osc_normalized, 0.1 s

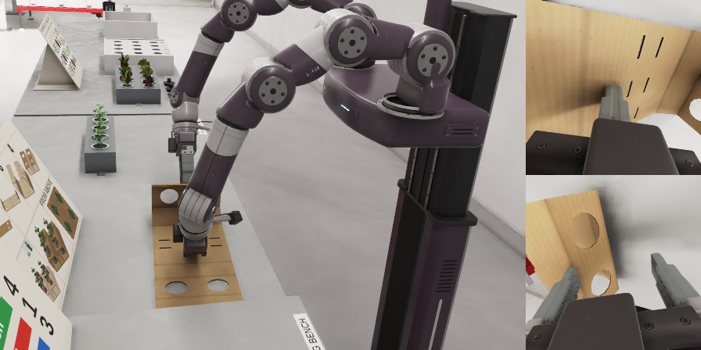R 471 -171 85, 0 51 -86, 1 -86 -51, 94. L 473 64 16, -1 -58 -82, -1 -82 58, 0. Base. Camera 571 1201 704, -20 -90 -39, -98 19 7

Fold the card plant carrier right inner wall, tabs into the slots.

[-0.003, 0.091, -0.059, -0.063, -0.004, -0.003, -1.00, 0.000, 0.000, 0.000, 0.000, 0.000, 0.000, 1.00, 0.000, 0.000, 0.000]
